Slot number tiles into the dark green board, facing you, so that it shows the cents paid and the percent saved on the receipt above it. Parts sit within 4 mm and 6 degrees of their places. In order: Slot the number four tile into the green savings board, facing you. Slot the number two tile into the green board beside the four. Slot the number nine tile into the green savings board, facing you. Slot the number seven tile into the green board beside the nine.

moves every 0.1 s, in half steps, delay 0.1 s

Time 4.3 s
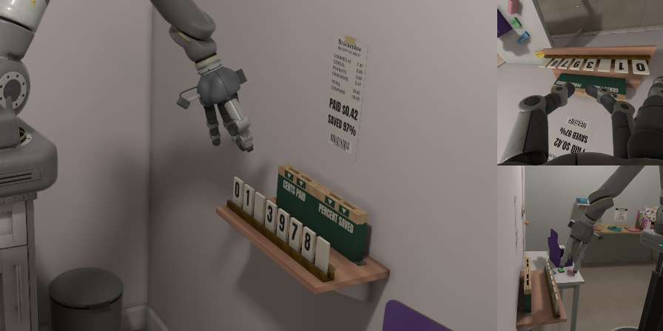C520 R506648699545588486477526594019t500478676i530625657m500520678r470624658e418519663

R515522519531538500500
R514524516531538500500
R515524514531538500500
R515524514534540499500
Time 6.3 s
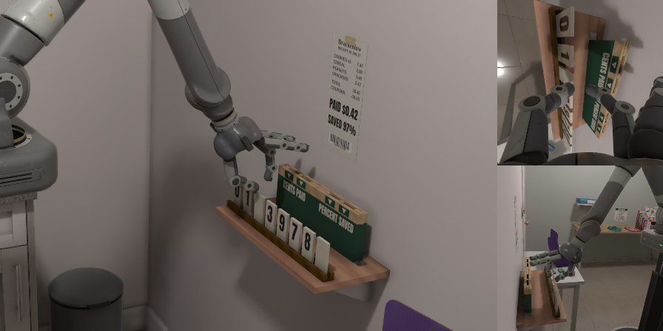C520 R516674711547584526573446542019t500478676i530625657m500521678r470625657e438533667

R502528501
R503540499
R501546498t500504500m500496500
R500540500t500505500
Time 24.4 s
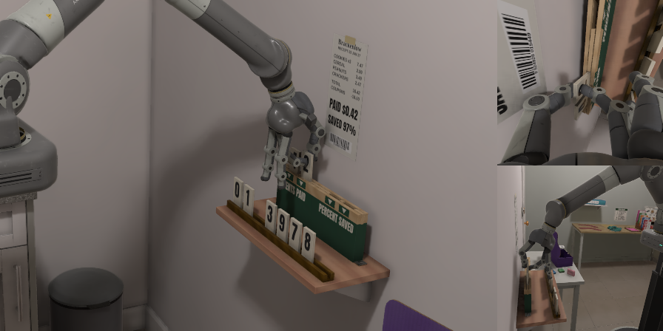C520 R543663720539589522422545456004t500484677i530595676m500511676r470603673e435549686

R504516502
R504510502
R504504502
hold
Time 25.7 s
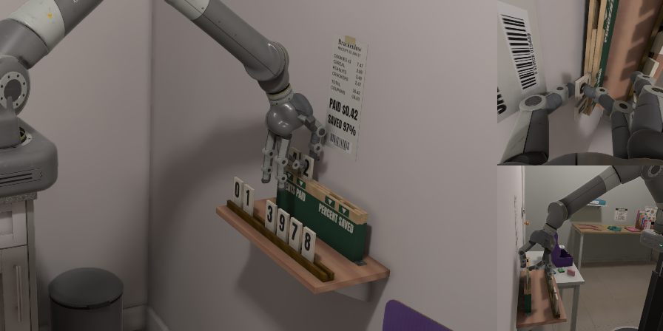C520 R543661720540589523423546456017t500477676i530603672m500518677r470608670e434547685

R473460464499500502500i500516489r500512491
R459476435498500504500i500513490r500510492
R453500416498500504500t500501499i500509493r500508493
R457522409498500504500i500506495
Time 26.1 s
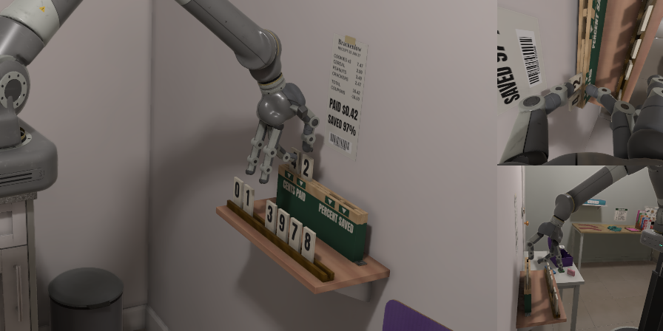C520 R537655710539589522423545456020t500477676i530620661m500520678r470621660e430539680

R467546410498500504500
R479562418498500504500r500503497e546488445
R489568438i500501499
R495564457
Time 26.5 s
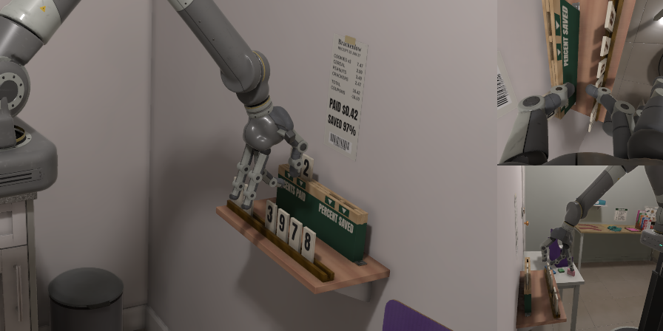C520 R530666691538590521422544455019t500478676i530624657m500520678r470622659e435532668

R497550479499500502500
R499532493
R498514499
hold
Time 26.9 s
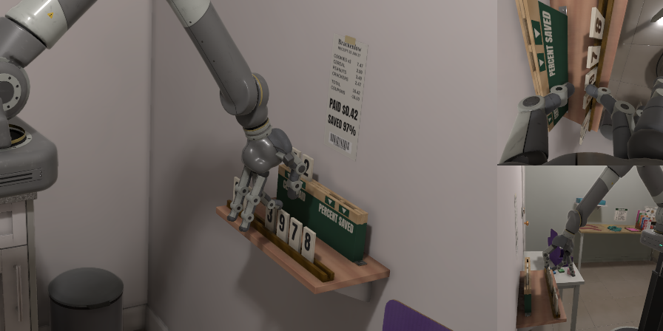C520 R530676687537590521422543455019t500478676i530625657m500520678r470622659e444535662

hold
hold
R503514499
R503528499
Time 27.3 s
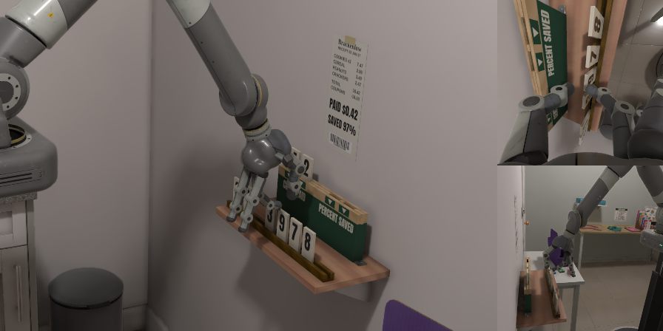C520 R530676687537590521422543455019t500478676i530625657m500520678r470622659e444535662

R501538498
R500542500t500503500m500496500r500502498
R498538499t500504500m500495500
R500526500m500495500
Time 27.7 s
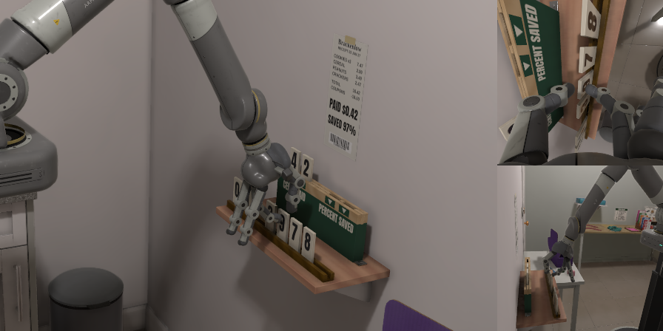C520 R530685687537590521421543455015t500479675i530625657m500518678r470622660e453540657

R500512500t500504500m500495500r500503497
Rt500504500m500495500
R500500500t500504501m500495500
R500500500t500501500m500497499
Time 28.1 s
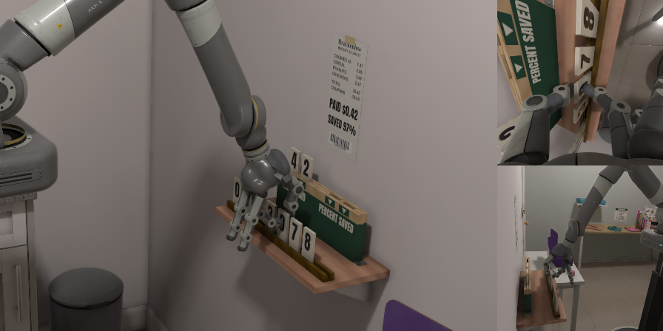C520 R530687687537590521421543455008t500482676i530625657m500514679r470621660e455541655

Rt500503498i500496503m500493496r500502498
Rt500506497i500493506m500489495r500497502
Ri500492506m500488495r500494505
Rt500507497i500492506r500493505
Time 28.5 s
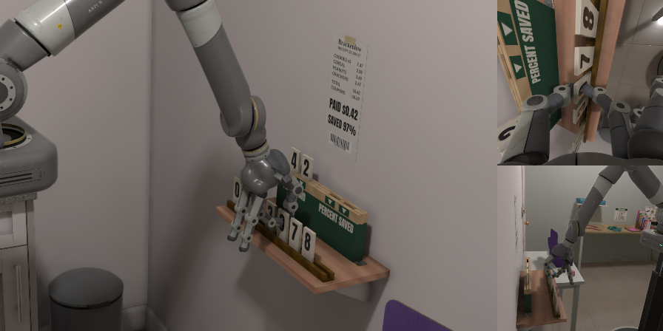C520 R530687687537590521421543455006t500483675i530620661m500513678r470617664e455541655

Ri500492506r500495504
Ri500492505r500496503
Ri500492505r500494504
R502498501t500506498i500492505r500497502
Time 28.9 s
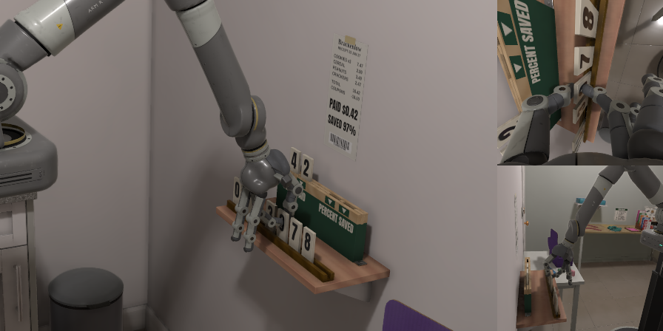C520 R530687687537590521421543455006t500484675i530610668m500513678r470611669e455541655

Ri500492505
Ri500492504r500499501
Ri500492504
Ri500493504
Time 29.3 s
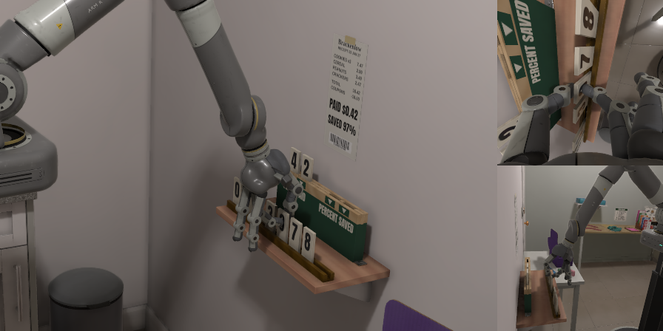C520 R530687687537590521421543455006t500484675i530600673m500513678r470607671e455541656

R502494501i500495503r500501499
R502484501
R502472501
R502462501r500497502
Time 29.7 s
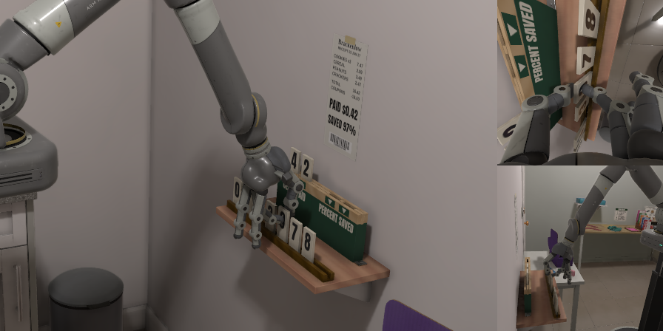C520 R530684687537590521421543455005t500484675i530595676m500512678r470608670e451539659

R505446498
R510426494t500505498m500490496r500496502
R518412491503500504500r500499500
R533408492504500509500
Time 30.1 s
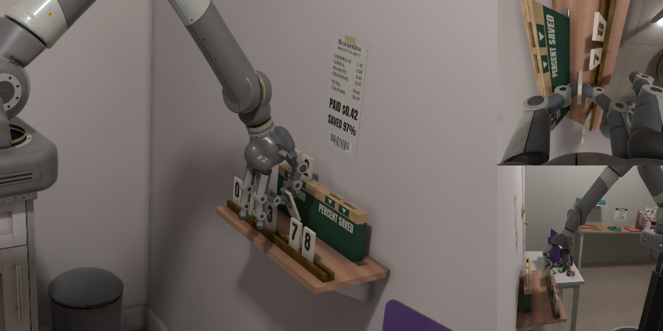C520 R532671687537590522421543455002t500485675i530595676m500511677r470603673e444534663

R555420497504500513500r500497501
R579442504504500518500r500495502
R586468512503498521500r500494503
R579492517497498523500r500494503
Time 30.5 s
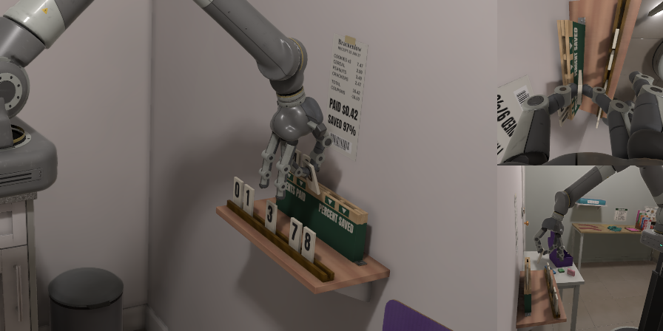C520 R545655687527593525417535457002t500485675i530595676m500511677r470600674e442535666

R559506521495498520500
R537510519495498513500
R520506510497498505500
R507502504
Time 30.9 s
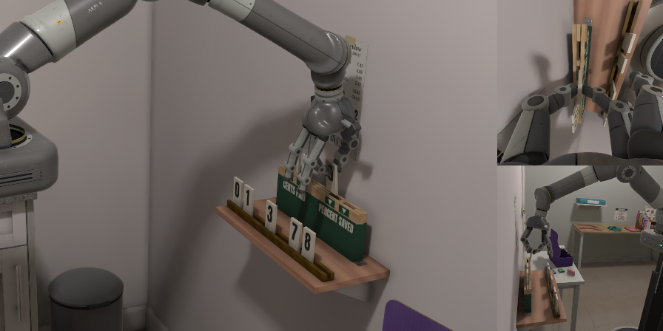C520 R556656690513597521414522454002t500485675i530595676m500511677r470595676e455551668

hold
hold
hold
hold
R499506497504502493500
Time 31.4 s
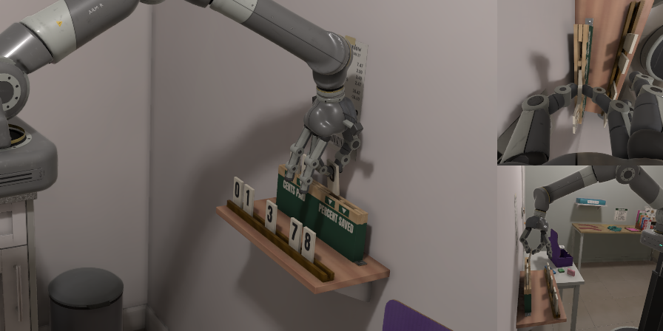C520 R556656691513597521414522454002t500485675i530595676m500511677r470595676e456552668

R497512496508502488500
R496512498506502492500
R499512497502500496500
R504510497
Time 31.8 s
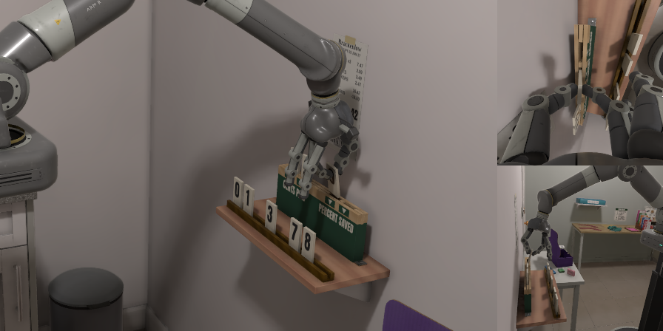C520 R556658690519595524415528456002t500485675i530595676m500511677r470595676e454550668

R503506495
R500502500496500496500
R498504508492502489500
R502504514493502483500
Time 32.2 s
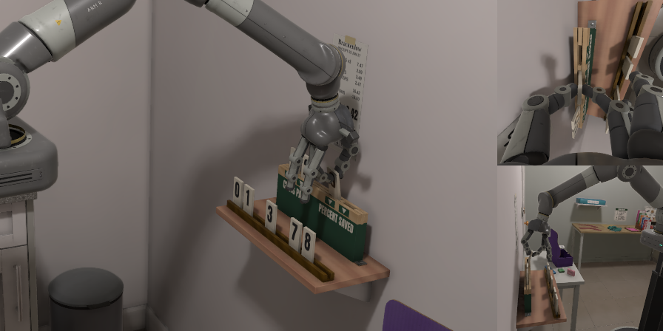C520 R557660689520595523415529455002t500485675i530595676m500511677r470595676e454550668

R506504514497500480500
R509504513501500480500
R510506512503502481500
R507510508504500484500
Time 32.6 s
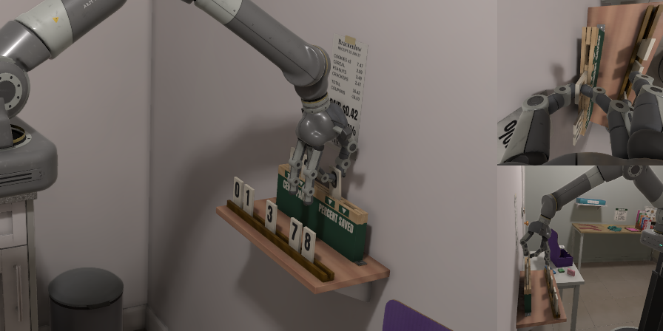C520 R558661692533592521420539455003t500484675i530595676m500511677r470595676e450548671

R504514504503500490500
R504516502503500495500t500508497m500492497r500499500
R504516502
R504510502
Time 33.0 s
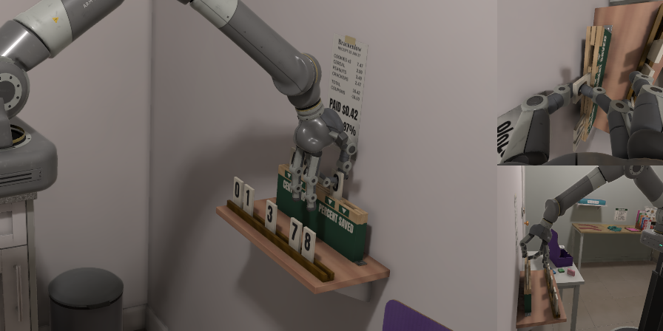C520 R559664693540589522423546456005t500482676i530595676m500511677r470595676e450547671

R502504501
hold
hold
Rt500507497m500494498
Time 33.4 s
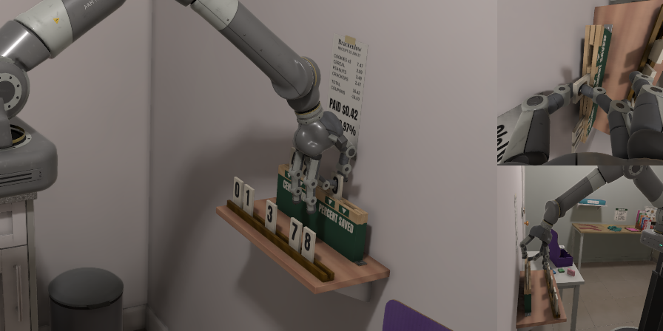C520 R559665694540589523423546456005t500482676i530595676m500511677r470594676e450547670

Rt500502499m500498499
R500500500t500499500m500501500
R500498500t500498500m500502500
R500488500t500497500m500503501
R498474499t500496500m500504501
R492460494m500504500
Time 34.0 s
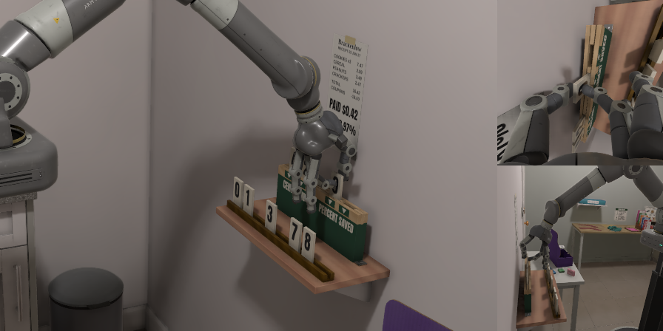C520 R559664694540589523423546456010t500480676i530595676m500513677r470594676e450547670

R480454486499500502500i500507497m500504500r500507497
R452466467498500504500i500517491m500504501r500518490
R427490445498500504500i500520488m500503501r500520489
R420524437498500504500i500520486r500518488
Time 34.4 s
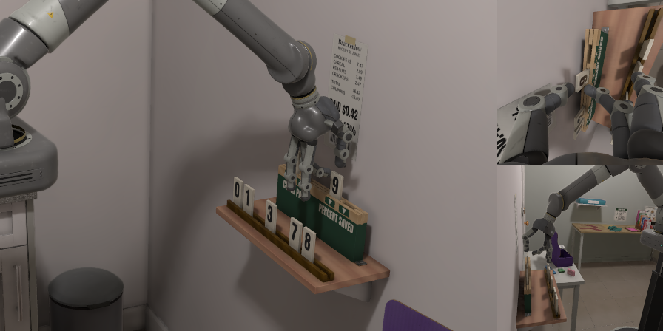C520 R553656690540589522423546456017t500477676i530602673m500518677r470601673e444539668

R428556439498500504500m500502500r500514490
R449578454498500504500i500509492r500510492
R471580472i500505496e540514464
R485562486r500502498e538518474
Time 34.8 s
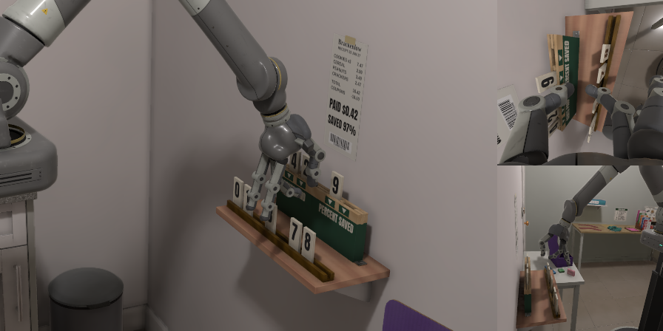C520 R538666678538590521422544456020t500477676i530621660m500520678r470622659e444532659

R495538493i500502499r500501499e525514486
R498516499e512508495
Rr500503497e503504499
R500500500499500502500
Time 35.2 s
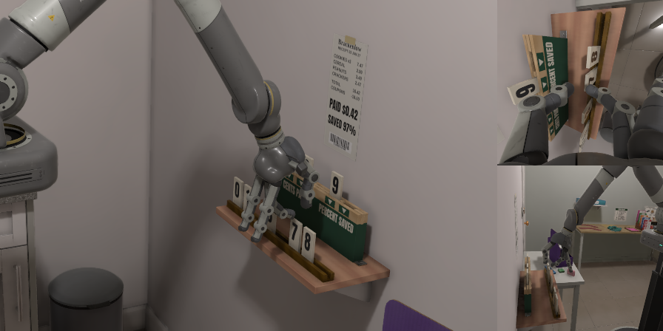C520 R536675676538590521422543456020t500477676i530625657m500521678r470623659e450535655

Ri500501499
hold
R500498500
Ri500502498
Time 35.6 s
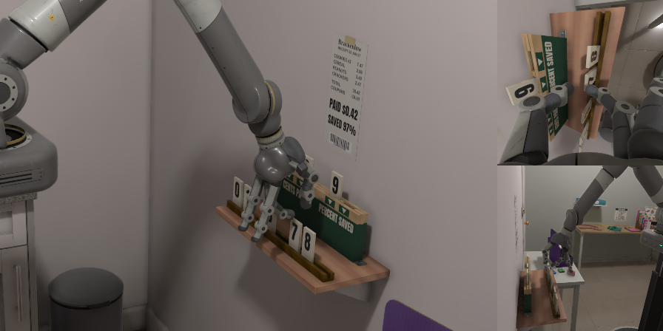C520 R536676676537590521421543455020t500477676i530623658m500521678r470622659e449536656

hold
hold
hold
R499512497
R499526497
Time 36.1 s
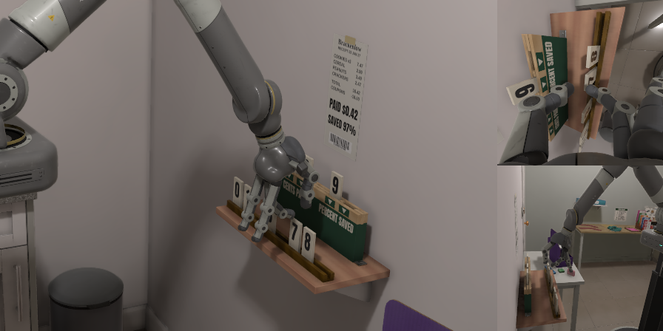C520 R536675676537590521421543455020t500477676i530623659m500521678r470622659e449535656

R500540500
R502544501t500505500i500502498m500497501r500502498
R500538500t500506500m500496501
R498526499m500495500
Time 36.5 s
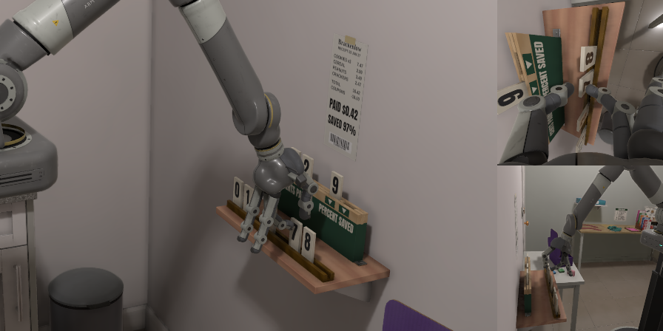C520 R537684676537591521421542455018t500479676i530622659m500520678r470622659e456541652

R498514499t500506500m500494500
Rt500506500m500494500
Rt500506500m500494500
Rt500502499i500502498m500496498
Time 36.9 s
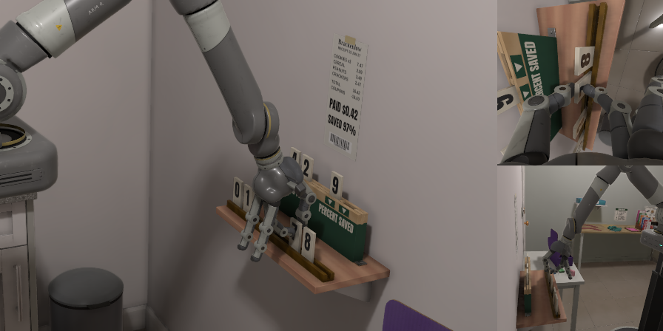C520 R536687675537590521421543455008t500484676i530622660m500515679r470621660e458541651

Rt500505497i500499500m500491495r500500499
Rt500507496i500495504m500487494r500496503
Ri500493506r500493506
Rt500507497i500494504m500487495r500494505
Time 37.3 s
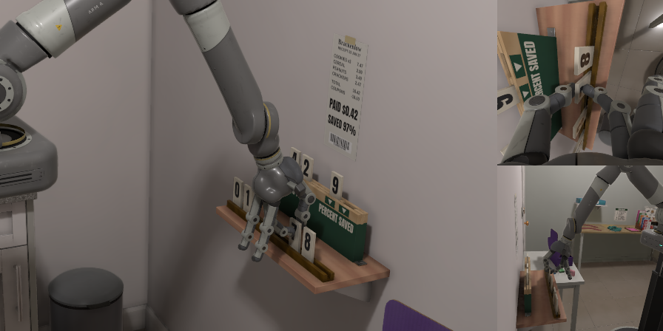C520 R536687675537591521421542455005t500485676i530617663m500514678r470618663e458541651

R502498501i500495503r500495503
R502490501i500496503r500496503
R502478501i500492505r500498502
R501464498
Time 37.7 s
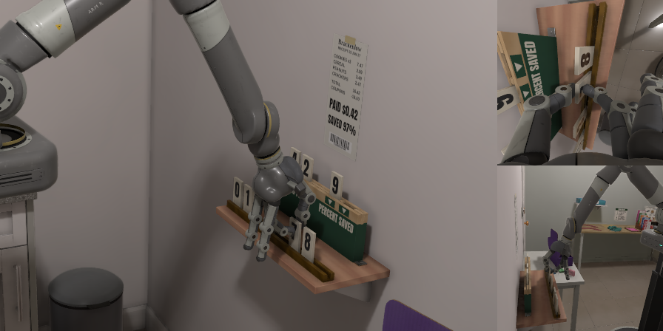C520 R536686675537591521421542455005t500486676i530610668m500514678r470608671e457541652

R503454499i500497502
R507436495i500497501r500498501
R514418494502500501500r500496502
R527408491504500506500
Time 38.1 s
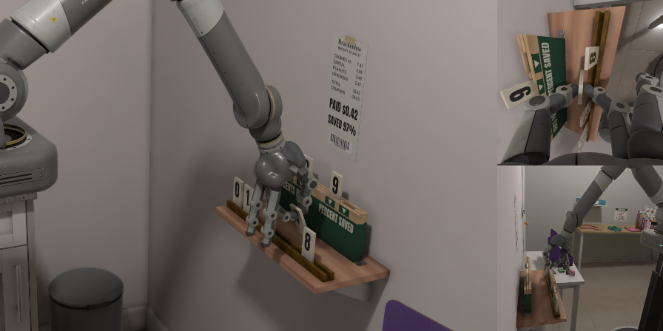C520 R537676675537590521421543455002t500487675i530604672m500513678r470608670e450536655

R545412491504500509500i500496502r500496502
R570430499505500516500i500495502r500495502
R586454508504498522500
R585480514500498522500i500496502r500495502
